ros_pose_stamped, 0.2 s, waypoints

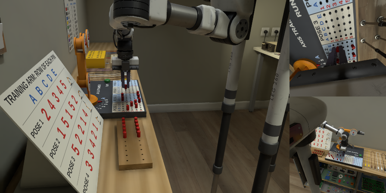R 577 -212 72, 0 -1 -100, -100 0 0, 10. Camera 610 815 430, -11 -92 -37, -99 11 1
pose: {position: {x: 0.5768, y: -0.2124, z: 0.0716}, orientation: {x: 0.707, y: -0.707, z: 0.002, w: 0.002}}
gripper: {position: 0.0097}

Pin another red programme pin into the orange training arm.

pose: {position: {x: 0.5764, y: -0.2129, z: 0.0632}, orientation: {x: 0.705, y: -0.709, z: 0.002, w: 0.000}}
gripper: {position: 0.0000}
